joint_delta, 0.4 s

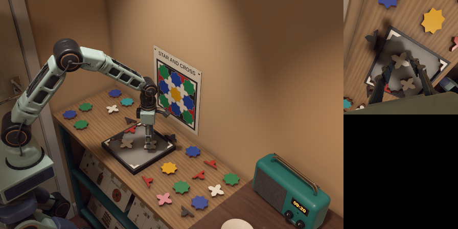R joints 25 35 5 97 -3 48 26, 511 -192 58, 1 0 -100, -71 -71 -1, 57. Torso joints 313. Base. Camera -299 -1237 1241, 52 58 -62, 75 -67 0

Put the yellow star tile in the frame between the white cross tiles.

R544494507468498537418510 B500500500
